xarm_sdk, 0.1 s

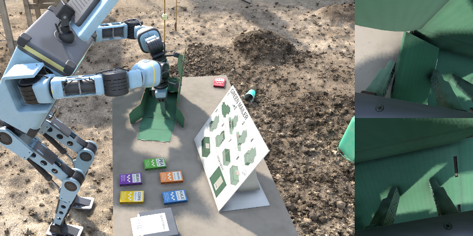R 554 43 816, 11 1 -99, 6 -100 0, 50. L 555 184 862, 34 -13 -93, 3 -99 15, 59. Base. Camera 817 -1610 1948, -10 81 -58, 99 13 1
right.set_servo_cartesian([554.0, 43.4, 815.8, -180.0, -6.5, 3.4])
right.set_gripper_position(388)
left.set_servo_cartesian([554.9, 183.8, 861.5, 170.8, -19.5, 4.8])
left.set_gripper_position(459)
base.move(0.0, 0.0, 0.0)

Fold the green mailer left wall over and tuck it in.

right.set_servo_cartesian([550.4, 44.7, 802.7, -180.0, -5.9, 3.9])
right.set_gripper_position(390)
left.set_servo_cartesian([555.8, 198.8, 852.1, 176.8, -19.9, 2.8])
left.set_gripper_position(184)
base.move(0.0, 0.1, 0.0)
